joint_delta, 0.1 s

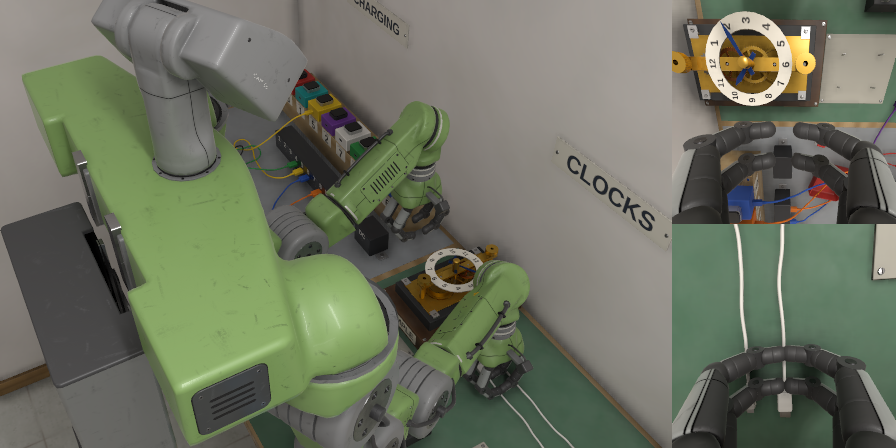R joints -25 14 34 40 135 113 -10, 532 -28 800, 0 -15 -99, -100 4 0, 0, tips 18 -4 131, 18 5 131, -18 7 129, -18 -7 129. L joints 8 1 57 59 109 160 100, 532 263 970, 0 0 -100, -100 2 0, 16, tips 18 16 131, 18 -16 131, -18 -16 131, -18 16 131. Torso joints 754. Base. Camera -126 -585 1966, 36 64 -68, 87 -50 -1

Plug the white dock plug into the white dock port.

R500501499499500499501501t500520482i500468470m500471476r500529476 L500500500500500500500501t500500500i500500500m500499500r500501500 B500500500
